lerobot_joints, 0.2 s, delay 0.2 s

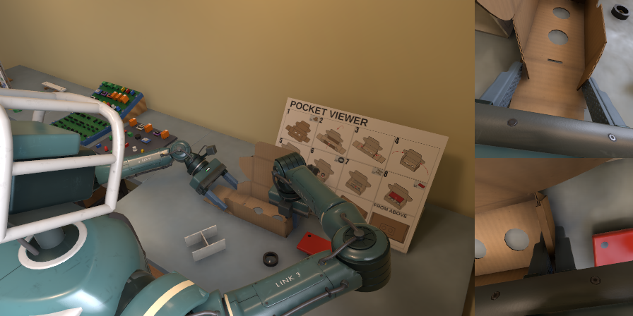R joints 100 36 -104 93 -89 77 -126, 521 -162 24, 14 0 -99, 5 -100 1, 6. L joints 57 38 -60 88 -69 58 -58, 513 44 18, 4 -86 -51, -100 -4 0, 78. Torso joints 253. Base. Camera -78 -476 744, 62 51 -60, 59 -80 -7
{"right_j1.pos": 100.4, "right_j2.pos": 36.1, "right_j3.pos": -104.2, "right_j4.pos": 93.4, "right_j5.pos": -88.6, "right_j6.pos": 77.3, "right_j7.pos": -125.9, "right_grip.pos": 5, "left_j1.pos": 57.1, "left_j2.pos": 38.1, "left_j3.pos": -59.8, "left_j4.pos": 87.9, "left_j5.pos": -68.9, "left_j6.pos": 58.0, "left_j7.pos": -57.7, "left_grip.pos": 71, "t1.pos": 253.2, "forward.pos": 0.0, "left.pos": 0.0, "turn_left.pos": 0.0}

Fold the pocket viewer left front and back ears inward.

{"right_j1.pos": 100.4, "right_j2.pos": 36.1, "right_j3.pos": -104.2, "right_j4.pos": 93.5, "right_j5.pos": -88.6, "right_j6.pos": 77.1, "right_j7.pos": -125.9, "right_grip.pos": 0, "left_j1.pos": 57.5, "left_j2.pos": 35.6, "left_j3.pos": -61.0, "left_j4.pos": 87.7, "left_j5.pos": -70.8, "left_j6.pos": 56.1, "left_j7.pos": -55.7, "left_grip.pos": 50, "t1.pos": 253.2, "forward.pos": 0.0, "left.pos": 0.0, "turn_left.pos": 0.0}
